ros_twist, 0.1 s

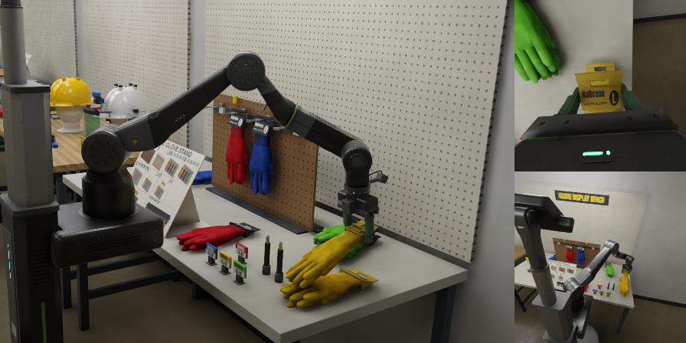R 602 -441 150, 16 1 -99, 0 -100 -1, 69. Base. Camera -533 -1518 718, 57 78 -25, 81 -58 4

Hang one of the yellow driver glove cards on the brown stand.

twist: {linear: {x: -0.016, y: -0.005, z: 0.149}, angular: {x: 0.00, y: 0.07, z: 0.00}}
gripper: {position: 0.066}
cmd_vel: {linear: {x: 0.000, y: 0.000}, angular: {z: 0.00}}
